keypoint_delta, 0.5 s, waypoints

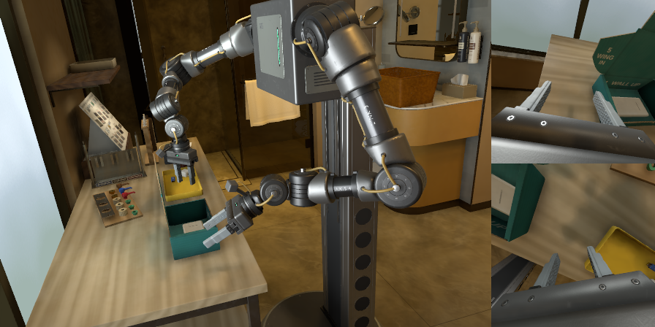R -274 532 1301, 0 100 0, -84 0 54, 53. L -146 514 872, -86 50 -8, -9 0 100, 80. Base. Camera 641, -3 35 94, 100 9 0

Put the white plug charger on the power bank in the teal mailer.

R471504636469500474534500528 L500500500 B500500500
